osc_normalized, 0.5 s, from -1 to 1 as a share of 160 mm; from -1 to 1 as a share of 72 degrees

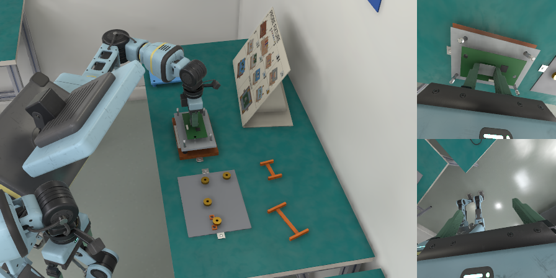R 328 -281 347, 0 0 -100, 0 -100 0, 110. L 331 523 80, 0 0 -100, 46 -89 0, 33. Base. Camera 785 -789 1337, -21 68 -70, 96 29 0

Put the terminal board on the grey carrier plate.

[0.000, 0.000, 0.000, 0.000, 0.000, 0.000, -1.00, -0.006, -0.002, -0.049, 0.002, -0.006, 0.000, 1.00, 0.000, 0.000, 0.000]
